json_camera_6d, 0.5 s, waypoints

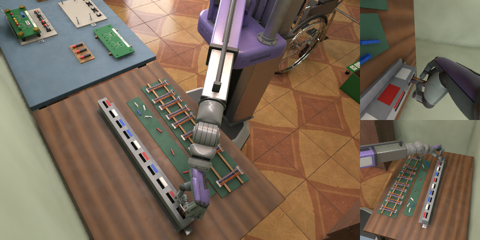R 1 261 698, -71 68 18, 57 71 -42, 0, tips 18 34 104, 18 62 105, 7 35 81, -8 31 73, -18 32 66. Base. Camera 1593, 7 -58 -81
{"arm": {"position": [0.001, 0.261, 0.698], "rotation": [0.416, 0.192, 0.889, 0.570, 0.707, -0.419], "gripper": 0.000, "thumb": [0.018, 0.034, 0.104], "index": [0.018, 0.062, 0.105], "middle": [0.007, 0.035, 0.081], "ring": [-0.008, 0.031, 0.073], "little": [-0.018, 0.032, 0.066]}, "base": [0.000, 0.000, 0.000]}

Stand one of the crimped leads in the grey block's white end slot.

{"arm": {"position": [0.002, 0.264, 0.703], "rotation": [0.410, 0.193, 0.892, 0.569, 0.710, -0.415], "gripper": 0.001, "thumb": [0.018, 0.033, 0.104], "index": [0.018, 0.063, 0.105], "middle": [0.007, 0.035, 0.081], "ring": [-0.008, 0.031, 0.073], "little": [-0.017, 0.032, 0.066]}, "base": [0.001, -0.001, 0.000]}
